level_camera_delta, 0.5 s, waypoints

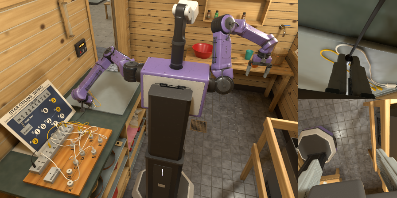R 673 662 1096, 0 100 0, 97 0 -24, 94. L -430 968 1168, 8 85 53, -98 -2 17, 10. Base. Camera 1023, 0 62 79, 100 -1 0

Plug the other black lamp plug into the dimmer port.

R501500500500500500500 L496367347464519534490 B500500500
